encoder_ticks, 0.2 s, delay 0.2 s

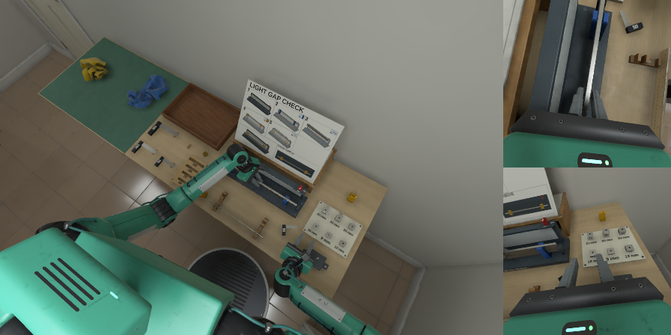R joints 22 64 -87 131 -33 -78 -73, 393 -303 988, 83 -15 -54, -17 -98 0, 36. L joints 25 1 -30 77 39 -89 111, 565 -26 922, -9 -44 -89, -98 19 0, 16. Torso joints 867. Base. Camera 220 -218 2022, 33 21 -92, 40 -91 -6
2297,2779,1057,3535,1668,1160,1217,36,2338,2059,1702,2923,2490,1032,3308,16,867,0,0,2048

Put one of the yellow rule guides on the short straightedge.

2343,2737,1029,3600,1724,1173,1080,39,2340,2062,1704,2936,2493,1019,3313,24,867,0,0,2048
